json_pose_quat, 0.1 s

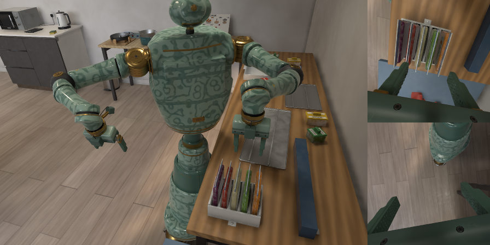R 294 -398 1094, -31 15 -94, 42 91 0, 110. L 518 75 1152, 0 0 -100, 50 87 0, 70. Base. Camera 1111 -244 1702, -82 15 -55, 21 98 -6
{"right": {"position": [0.294, -0.398, 1.094], "rotation": [0.171, -0.213, -0.961, -0.037], "gripper": 0.110}, "left": {"position": [0.518, 0.075, 1.152], "rotation": [0.001, 0.260, 0.966, -0.001], "gripper": 0.070}, "base": [0.000, 0.000, 0.000]}

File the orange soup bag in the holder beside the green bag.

{"done": true}
